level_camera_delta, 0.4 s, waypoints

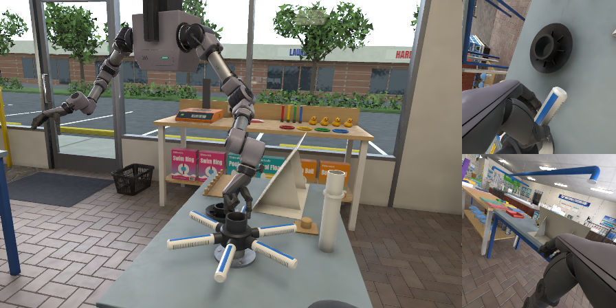R -933 284 1480, -18 93 -33, -94 -26 -23, 96, tips 15 -12 123, 26 105 124, 5 106 125, -16 106 122, -40 102 103. L 53 431 875, 28 79 -55, 87 -45 -20, 20, tips 17 -28 124, 22 -63 125, 5 -63 124, -12 -43 56, -28 -40 51. Base. Camera 497, 1 25 97, 100 -4 0

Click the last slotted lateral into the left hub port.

R500500497500500500500 L502499505499500500485t502470488i499514495m500514495r500500500l500501501 B500500499
